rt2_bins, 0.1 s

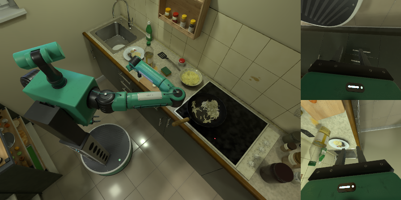R 506 -218 1135, 47 37 -81, -78 59 -18, 34. L 230 153 449, 52 -61 -60, 75 66 -2, 51. Base. Camera -287 -622 2084, 49 15 -86, 30 -95 0

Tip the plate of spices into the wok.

0 139 139 119 116 121 124 176 128 128 128 128 128 128 138 128 128 128
